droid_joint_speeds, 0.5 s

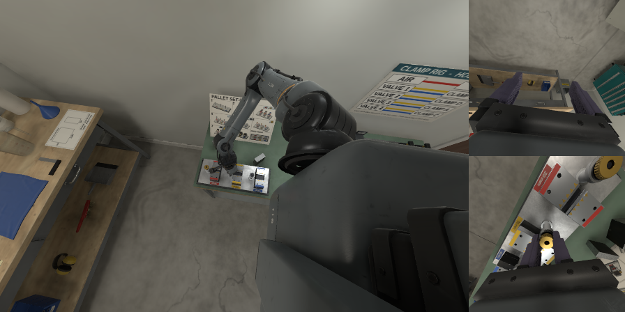R joints 33 60 -89 109 -46 -39 -105, 242 -294 128, 0 0 -100, 73 -69 0, 26. L joints -20 -6 22 130 21 -84 -38, 337 423 304, 36 22 -91, -14 97 18, 94. Torso joints 741. Base. Head -80 69. Camera 170 -55 998, 6 -36 -93, -98 -17 0

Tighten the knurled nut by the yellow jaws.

[-0.12, 0.00, 0.15, -0.01, -0.04, -0.02, 0.80, 1.00, 0.00, 0.00, 0.00, 0.00, 0.00, 0.00, 0.00, 0.00, 0.000, 0.000, 0.000, 0.000, 0.00, 0.00]
